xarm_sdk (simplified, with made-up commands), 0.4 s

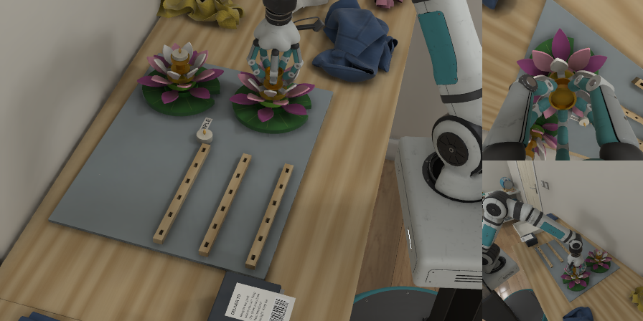R 415 -400 124, 0 0 -100, 63 78 0, 41, tips 0 -28 146, 27 -9 146, 17 23 146, -17 23 146, -27 -9 146. Base. Camera 479 1027 1246, 0 -71 -71, -100 -3 3
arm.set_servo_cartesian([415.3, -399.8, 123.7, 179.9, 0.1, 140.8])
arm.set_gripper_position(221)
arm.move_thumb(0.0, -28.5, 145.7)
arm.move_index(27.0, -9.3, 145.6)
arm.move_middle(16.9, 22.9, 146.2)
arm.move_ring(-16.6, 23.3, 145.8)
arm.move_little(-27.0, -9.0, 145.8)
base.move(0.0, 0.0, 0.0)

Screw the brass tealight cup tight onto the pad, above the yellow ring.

arm.set_servo_cartesian([415.6, -400.2, 123.8, 179.9, 0.1, 92.7])
arm.set_gripper_position(139)
arm.move_thumb(0.0, -20.8, 142.6)
arm.move_index(17.2, -6.2, 141.4)
arm.move_middle(8.3, 14.3, 141.6)
arm.move_ring(-10.7, 13.2, 140.8)
arm.move_little(-17.0, -6.0, 141.8)
base.move(0.0, -0.1, 0.0)
